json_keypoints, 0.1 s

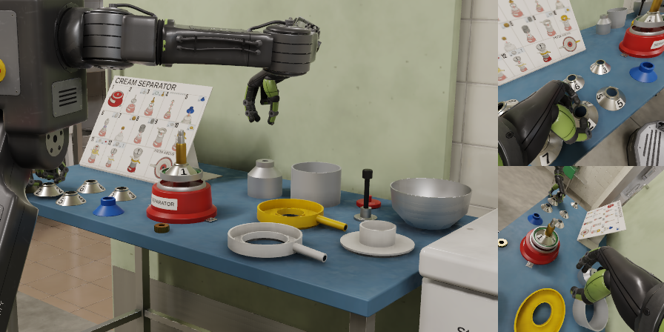R 497 -379 238, -1 0 -100, 50 87 0, 38, tips 15 20 124, 24 74 125, 6 73 125, -10 40 66, -21 39 59. L 495 192 25, -29 -37 -88, -79 61 0, 18, tips 17 -23 107, 17 -69 108, 6 -44 66, -9 -41 59, -21 -41 53. Base. Camera -1216 -840 524, 94 27 -22, 28 -96 1
{"right": {"points": [497.7, -378.9, 358.0, 482.4, -404.2, 238.1, 511.3, -353.8, 237.9], "thumb": [14.8, 20.3, 124.2], "index": [23.6, 73.7, 125.1], "middle": [5.8, 73.0, 125.0], "ring": [-10.0, 40.3, 65.6], "little": [-21.3, 38.9, 59.2]}, "left": {"points": [529.8, 236.8, 131.3, 479.9, 203.9, 25.4, 510.3, 180.3, 25.4], "thumb": [17.3, -22.8, 106.7], "index": [17.3, -68.6, 107.6], "middle": [6.5, -43.8, 65.9], "ring": [-9.5, -40.9, 59.3], "little": [-21.3, -40.5, 53.2]}, "base": [0.0, 0.0, 0.000]}

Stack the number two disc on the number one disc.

{"right": {"points": [497.4, -379.1, 358.2, 482.0, -404.5, 238.3, 511.1, -353.8, 238.0], "thumb": [15.4, 19.7, 123.6], "index": [23.6, 73.8, 125.1], "middle": [5.7, 73.2, 125.0], "ring": [-10.1, 40.5, 65.7], "little": [-21.0, 38.9, 59.2]}, "left": {"points": [529.0, 230.0, 167.3, 485.1, 192.7, 61.4, 503.7, 178.2, 61.4], "thumb": [16.7, -25.5, 105.4], "index": [18.0, -63.6, 105.8], "middle": [6.5, -44.8, 65.3], "ring": [-10.4, -41.3, 58.0], "little": [-21.0, -40.3, 53.1]}}
